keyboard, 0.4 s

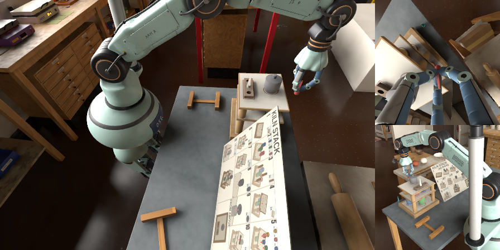R 368 479 561, -3 100 -3, 13 -2 -99, 2, tips 0 -7 146, 10 5 147, -8 5 147. Base. Camera 705, -7 76 65, 100 9 0

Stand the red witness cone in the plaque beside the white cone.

> a44 r72 w23 q4 x2 index -1 2 0
